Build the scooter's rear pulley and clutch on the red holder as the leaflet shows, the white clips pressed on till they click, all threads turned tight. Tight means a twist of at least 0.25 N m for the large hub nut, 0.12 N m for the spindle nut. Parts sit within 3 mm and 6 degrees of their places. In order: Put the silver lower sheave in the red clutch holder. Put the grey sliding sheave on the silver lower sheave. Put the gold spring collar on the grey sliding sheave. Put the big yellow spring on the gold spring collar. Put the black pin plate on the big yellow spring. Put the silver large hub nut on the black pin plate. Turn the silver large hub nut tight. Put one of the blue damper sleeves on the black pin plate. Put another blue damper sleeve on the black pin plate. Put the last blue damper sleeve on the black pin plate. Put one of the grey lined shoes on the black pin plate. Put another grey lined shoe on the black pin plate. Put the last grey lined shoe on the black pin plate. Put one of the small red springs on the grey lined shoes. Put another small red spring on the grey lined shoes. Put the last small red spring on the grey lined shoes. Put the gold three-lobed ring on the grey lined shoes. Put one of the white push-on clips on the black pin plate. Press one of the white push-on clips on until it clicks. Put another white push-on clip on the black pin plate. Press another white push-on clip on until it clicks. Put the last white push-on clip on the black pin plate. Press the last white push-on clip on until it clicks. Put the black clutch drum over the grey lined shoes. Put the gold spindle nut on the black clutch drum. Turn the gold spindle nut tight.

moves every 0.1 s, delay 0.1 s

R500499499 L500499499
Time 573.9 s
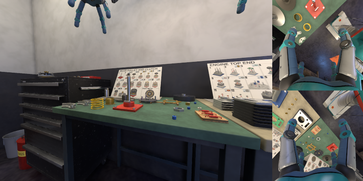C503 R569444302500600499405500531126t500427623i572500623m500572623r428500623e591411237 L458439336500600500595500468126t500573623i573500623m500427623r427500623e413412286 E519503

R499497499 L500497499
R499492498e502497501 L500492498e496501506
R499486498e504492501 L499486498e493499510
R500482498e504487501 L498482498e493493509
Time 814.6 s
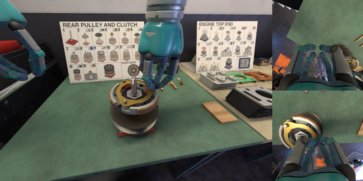C538 R511532299500600500579500439000t500494621i508500622m500508622r492500621e577451310 L443520294500600500496500600018t500515623i515500623m500484624r485500623e398419262 E491538

R500502500
R500501499
hold
hold
R500499499
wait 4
Rt500527473i461500454m500461455r538500456
Rt500511491i479500483m500479483r521500484
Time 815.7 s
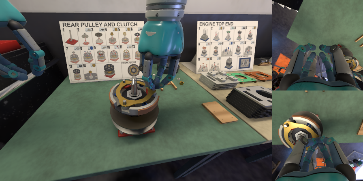C538 R511531298500600500579500439000t500494621i508500622m500508622r492500621e577451309 L443520294500600500496500600018t500515623i515500623m500484624r485500623e398419262 E491538

Rt500493501i503500499m500503499r497500500
Rt500489502i509500501m500509501r491500502
Rt500489503i510500502m500511502r490500502
Rt500493502i508500502m500508502r493500502
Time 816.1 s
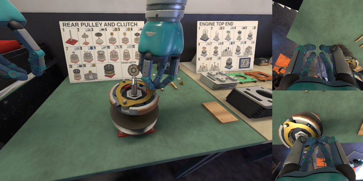C538 R511532298500600500579500439011t500488622i512500622m500512621r488500622e577451309 L443520294500600500496500600018t500515623i515500623m500484624r485500623e398419262 E491538

Ri503500501m500503501
hold
R500495500
R500491500
R501485500
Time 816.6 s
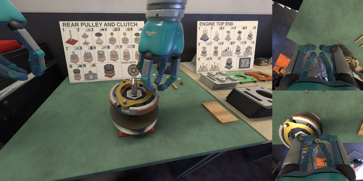C538 R511531299500600500579500439020t500483623i517500623m500517623r483500623e577451309 L443520294500600500496500600018t500515623i515500623m500484624r485500623e398419262 E491538

R502482501
R508486509
R515494518500501499500
R522506528500502500500
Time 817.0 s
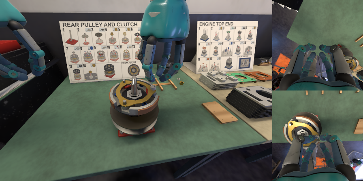C538 R513525301500600500579500439020t500483623i517500623m500517623r483500623e580448308 L443520294500600500496500600018t500515623i515500623m500484624r485500623e398419262 E491538

R527515534500503500500
R530519537500503500500
R530520538500503500500
R530520537500504500500
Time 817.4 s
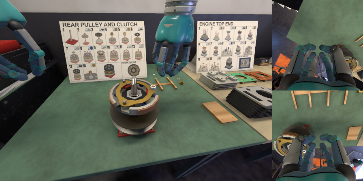C538 R523531315500600499577499436020t500483623i517500623m500517623r483500623e590452307 L443520294500600500496500600018t500515623i515500623m500484624r485500623e398419261 E491538

R530521537501504500500
R530521537501504500500
R530520538501504500500e506511499
R530519537501504499500e503511500
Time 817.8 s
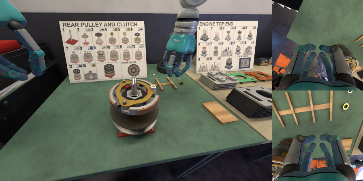C538 R536540331500600499573499431020t500483623i517500623m500517623r483500623e597459306 L443520294500600500496500600018t500515623i515500623m500484624r485500623e398419262 E491538

R529519537500504500500
R530520537500504500500
R529520536501503500500
R526518533501503500500
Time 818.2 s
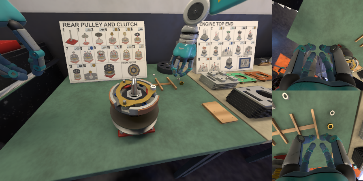C538 R549550348500600499568499427020t500483623i517500623m500517623r483500623e598465306 L443520294500600500496500600018t500515623i515500623m500484624r485500623e398419261 E491538

R523516529
R519512523501501500500
R514507516501501500500
R507503509
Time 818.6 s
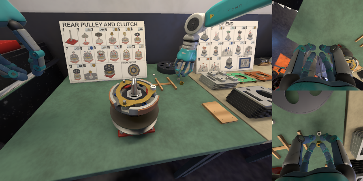C538 R559557361500600499566499425020t500483623i517500623m500517623r483500623e595473307 L443520294500600500496500600018t500515623i515500623m500484624r485500623e398419261 E491538

hold
hold
R501498499
hold
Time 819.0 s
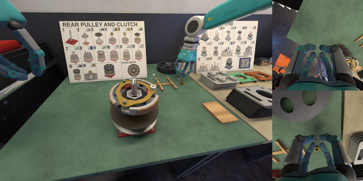C538 R561558364500600499566500425020t500483623i517500623m500517623r483500623e594475307 L443520294500600500496500600018t500515623i515500623m500484624r485500623e398419261 E491538

hold
R497504496t500498500i502500500m500502500r498500500
R495509493500501499500
R496510494
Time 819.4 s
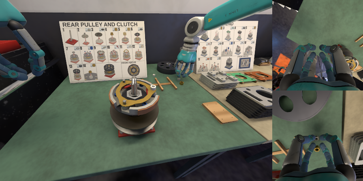C538 R560560363500600500566499425022t500482623i517500623m500518623r483500623e594475307 L443520294500600500496500600018t500515623i515500623m500484624r485500623e398419261 E491538

R499508498
R500507499
R500506499
hold
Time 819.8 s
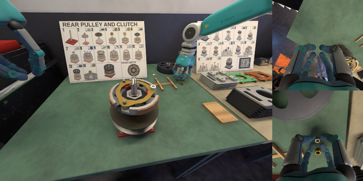C538 R560564362501600499565499424024t500481623i519500623m500519623r482500623e593478307 L443520294500600500496500600018t500515623i515500623m500484624r485500623e398419261 E491538

hold
Rt500504500i496500500m500496500r504500500
Rt500505500i495500500m500495500
Rr505500500
Rt500505500i495500500m500495500r505500500
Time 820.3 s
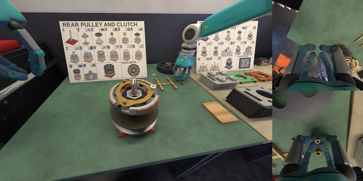C538 R560564362501600500565499424017t500485623i516500623m500516623r484500623e593478307 L443520294500600500496500600018t500515623i515500623m500484624r485500623e398419262 E491538

Rt500505500i495500500m500495500r505500500
Ri495500500m500495500r505500500
Rt500501500i494500500m500499500r505500500
Rt500503498i495500497m500495497r505500497
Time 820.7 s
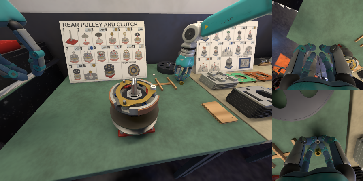C538 R560564362501600500565499424011t500489624i512500624m500513624r488500624e593478307 L443520294500600500496500600018t500515623i515500623m500484624r485500623e398419262 E491538

Rt500507496i490500494m500490494r510500494
Ri490500493m500489494
hold
hold
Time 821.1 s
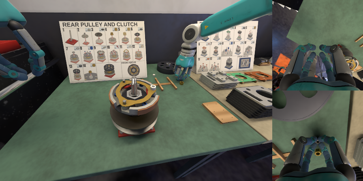C538 R560565362501600500565499424008t500489623i511500623m500511623r489500623e593478307 L443520294500600500496500600018t500515623i515500623m500484624r485500623e398419262 E491538

R500494499i491500495
R500487499
R496478497501499500500
R491474492500497500500
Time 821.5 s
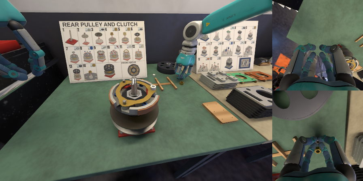C538 R560561362501600500565499424008t500489623i511500623m500511623r489500623e593477307 L443520294500600500496500600018t500515623i515500623m500484624r485500623e398419261 E491538

R480472484500494500500
R470474476500492500500
R464476470500491500500
R462479468500490500500
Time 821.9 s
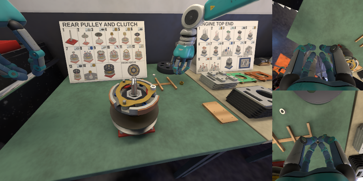C538 R550550354501600500572499431008t500489623i511500623m500511623r489500623e595468307 L443520294500600500496500600018t500515623i515500623m500484624r485500623e398419261 E491538

R462480469499488501500
R461480469499487501500e487484503
R462480469500487500500
R461479468500487500500
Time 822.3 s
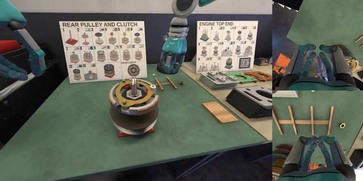C538 R533542341500600500584500445008t500489623i511500623m500511623r489500623e592462308 L443520294500600500496500600018t500515623i515500623m500484624r485500623e398419261 E491538

R462480468500486500500
R462480469500486500500
R461480469499487500500
R461480469499488500500
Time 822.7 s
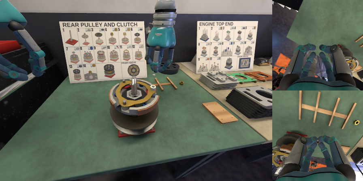C538 R516534327501600501593499463008t500489623i511500623m500511623r489500623e583456309 L443520294500600500496500600018t500515623i515500623m500484624r485500623e398419262 E491538

R462480468500489500500
R463480469500489500500
R465484472500491500500
R469489475500493501500
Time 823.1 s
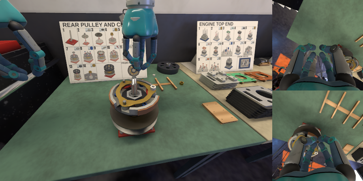C538 R500526314501600501598499480008t500489623i511500623m500511623r489500623e570452310 L443520294500600500496500600018t500515623i515500623m500484624r485500623e398419262 E491538

R478499481500495501500
R486508487500497500500
R493512493
R498512498
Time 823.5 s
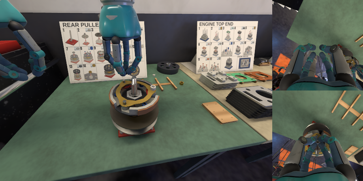C538 R491527307501600501599499486008t500489623i511500623m500511623r489500623e560453310 L443520294500600500496500600018t500515623i515500623m500484624r485500623e398419262 E491538

R500507500
hold
hold
R500499499
R500500499
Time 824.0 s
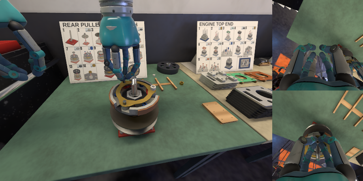C538 R491530307501600501599500486008t500489623i511500623m500511623r489500623e559455310 L443520294500600500496500600018t500515623i515500623m500484624r485500623e398419262 E491538

R500501499i492499496m500491496r510499495
R500502499
R500502499
R501502499
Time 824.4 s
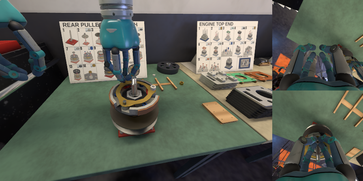C538 R491531307501600501599500486009t500489623i511500623m500512623r489500623e559455310 L443520294500600500496500600018t500515623i515500623m500484624r485500623e398419262 E491538

R501501499
R500501499
R500502499
hold
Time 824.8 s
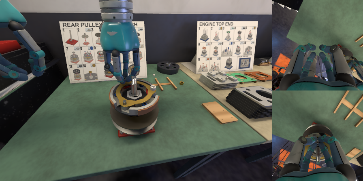C538 R491532307501600501599500486008t500489623i511500623m500511623r489500623e559456310 L443520294500600500496500600018t500515623i515500623m500484624r485500623e398419262 E491538

hold
hold
Rt500503498i496500498m500495497r505500497
Rt500501500i499500500m500499500r501500500
Rt500498500i501500500m500502500r498500500
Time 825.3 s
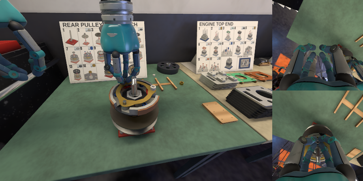C538 R491532307501600501599500486009t500489623i512500623m500512623r489500623e559456310 L443520294500600500496500600018t500515623i515500623m500484624r485500623e398419262 E491538

Rt500498500i502500500m500502500r498500500
hold
hold
Rt500499500r499500500
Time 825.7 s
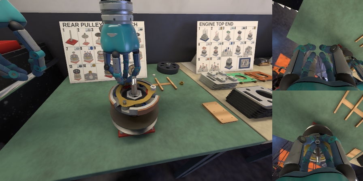C538 R491533307501600501599500486013t500487623i513500623m500514623r487500623e559456310 L443520294500600500496500600018t500515623i515500623m500484624r485500623e398419262 E491538

R500497499
Rt500499500e498495499
Ri501500500
Rm500501500
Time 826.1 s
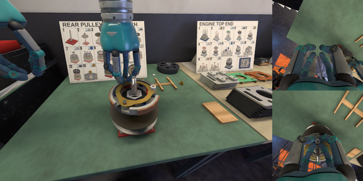C538 R491532307501600501599499486014t500486623i514500623m500514623r486500623e559455310 L443520294500600500496500600018t500515623i515500623m500484624r485500623e398419262 E491538

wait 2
Rt500505500i495500500m500495500r505500500
Rm500495500
Rm500495500r505500500
Rt500501499i498500499m500498499r502500499
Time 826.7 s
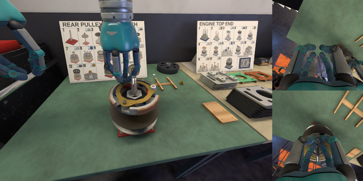C538 R491532307501600501599500486010t500489623i512500623m500512624r488500624e559455310 L443520294500600500496500600018t500515623i515500623m500484624r485500623e398419261 E491538

Rt500517489i475500483m500475483r525500483
Rt500530474i460500459m500460458r540500458
Rt500536463i457500441m500456440r543500440
Rt500532466i459500444m500460444r541500443
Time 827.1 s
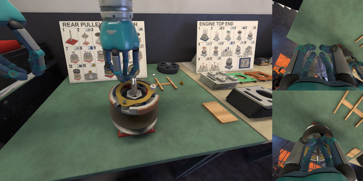C538 R491531307501600501599500486001t500493621i508500622m500508621r492500622e559454310 L443520294500600500496500600018t500515623i515500623m500484624r485500623e398419262 E491538

Rt500532465i459500443m500460443r541500442
hold
R501503500
R501505500
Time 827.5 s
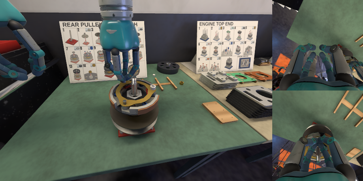C538 R491531307500600501599500486001t500493621i508500622m500507621r492500622e559454310 L443520294500600500496500600018t500515623i515500623m500484624r485500623e398419262 E491538

R501507499
R500509499
R500509499
hold
hold
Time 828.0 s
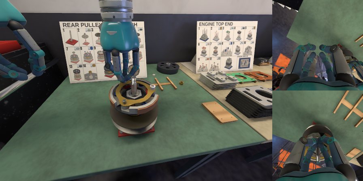C538 R491532307500600501599500486001t500493621i508500621m500508621r492500622e559455310 L443520294500600500496500600018t500515623i515500623m500484624r485500623e398419262 E491538

R500506499
R500504499
R500502499
R500501499
hold
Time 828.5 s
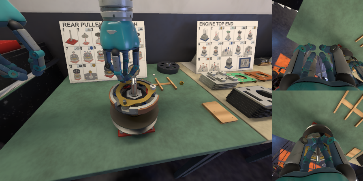C538 R491531307501600501599499486001t500493621i508500621m500507621r492500622e559455310 L443520294500600500496500600018t500515623i515500623m500484624r485500623e398419262 E491538

hold
R500499499
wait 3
Rt500531468i459500447m500460447r541500446
Rt500520483i468500470m500469470r532500469
Rt500501498i492500494m500493494r507500494
Rt500490502i508500501m500509501r492500501
Rt500489503i510500502m500511502r490500502
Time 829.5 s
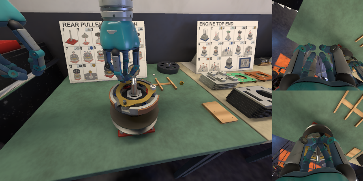C538 R491531306501600501599499486001t500493620i508500621m500508621r492500621e559455310 L443520294500600500496500600018t500515623i515500623m500484624r485500623e398419261 E491538

Rt500491503m500510503
Ri505500502m500505502r495500502
hold
R500497500
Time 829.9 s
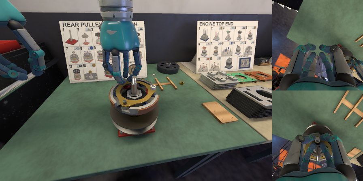C538 R491531306501600501599500486020t500483623i517500623m500517623r483500623e559455310 L443520294500600500496500600018t500515623i515500623m500484624r485500623e398419261 E491538

R500493500
R501488500
R503482500
R509479501500502500500
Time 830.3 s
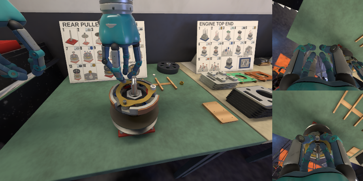C538 R491528307501600501599500486020t500483623i517500624m500517623r483500624e559453309 L443520294500600500496500600018t500515623i515500623m500484624r485500623e398419261 E491538

R521481503500505500500
R534486506500508500500
R545492509499510500500
R550496510499512500500
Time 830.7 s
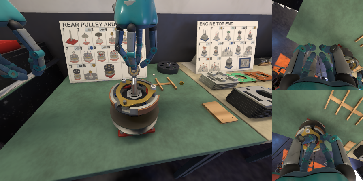C538 R502521309500600501597500477020t500483623i517500624m500517623r483500624e569448309 L443520294500600500496500600018t500515623i515500623m500484624r485500623e398419261 E491538

R551497510500514500500
R551498509500515500500
R552498509500514500500e546494484
R549498509500512500500
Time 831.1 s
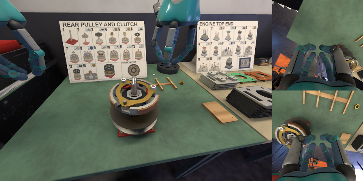C538 R524521314500600500590500457020t500483623i517500624m500517623r483500624e590447306 L443520294500600500496500600018t500515623i515500623m500484624r485500623e398419261 E491538

R543497509500510499500
R536498507500507499500
R527498505500505500500
R518498503
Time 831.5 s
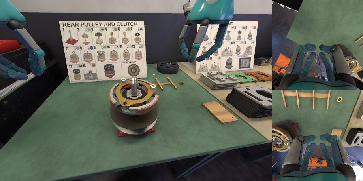C538 R542520318500600500584500445020t500483623i517500624m500517623r483500624e607445299 L443520294500600500496500600018t500515623i515500623m500484624r485500623e398419261 E491538

hold
R501499499
hold
hold
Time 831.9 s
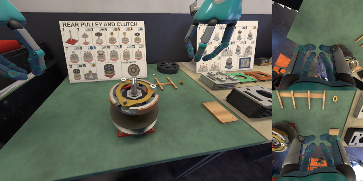C538 R545520318500600500583500444020t500483623i517500624m500517623r483500624e611445296 L443520294500600500496500600018t500515623i515500623m500484624r485500623e398419261 E491538

B503500500
B514500500
R500499501 B528500500
B537500500
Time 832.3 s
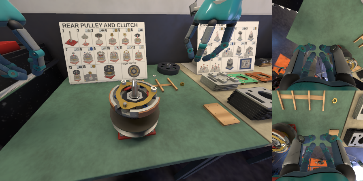C537 R545520318500600500583500444020t500483623i517500624m500517623r483500624e611446296 L443520294500600501496499600018t500515623i515500623m500484624r485500623e398419261 E491538

B536500500
B527500500
B513500500
hold
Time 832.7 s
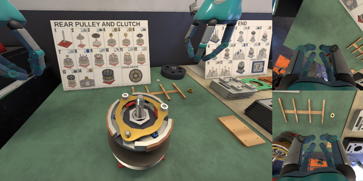C538 R545520318500600499583500444020t500483623i517500624m500517623r483500624e611445295 L443520294500600500496500600018t500515623i515500623m500484624r485500623e399419260 E491538

hold
hold
hold
hold
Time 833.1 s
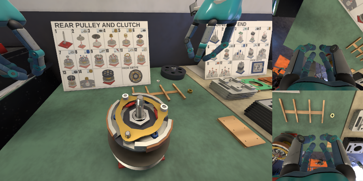C538 R545520318500600500583500444020t500483623i517500624m500517623r483500624e611445296 L443520294500600500496500600018t500515623i515500623m500484624r485500623e398419261 E491538

hold
hold
hold
R497497508t500498500i502500500m500502500r498500500
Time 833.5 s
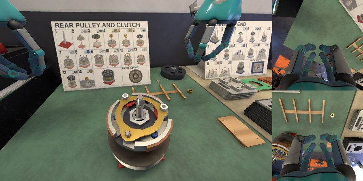C538 R545520318500600500583500444020t500483623i517500624m500517623r483500624e611445296 L443520294500600500496500600018t500515623i515500623m500484624r485500623e398419261 E491538

R493495518
R488494530
R485493539
R484492544
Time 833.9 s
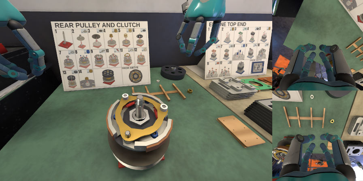C538 R541519328500600500583500444024t500481623i519500624m500519623r481500624e606446299 L443520294500600500496500600018t500515623i515500623m500484624r485500623e398419262 E491538

R483491545
R483492544
R484494542501501500500
R487500535
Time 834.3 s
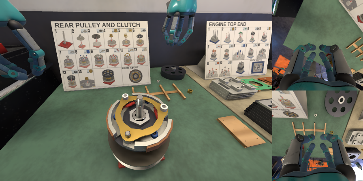C538 R534516348500600499583499444024t500481623i519500624m500519623r481500624e593449306 L443520294500600500496500600018t500515623i515500623m500484624r485500623e398419261 E491538

R491507526
R495518515
R498528506
R500538501e495517503
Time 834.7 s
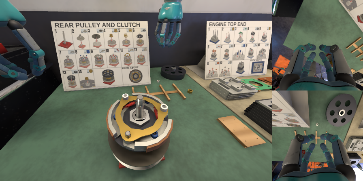C538 R530522358500600499583500444024t500481623i519500624m500519623r481500624e582455309 L443520294500600500496500600018t500515623i515500623m500484624r485500623e398419261 E491538

R500545500
R501548499
R501548499
R500542499
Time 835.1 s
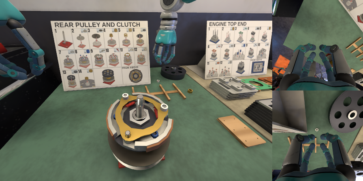C538 R530542358500600499583500444024t500481623i519500624m500519623r481500624e580464311 L443520294500600500496500600018t500515623i515500623m500484624r485500623e398419261 E491538

R500536498
R500527499
R500518499
R500508499
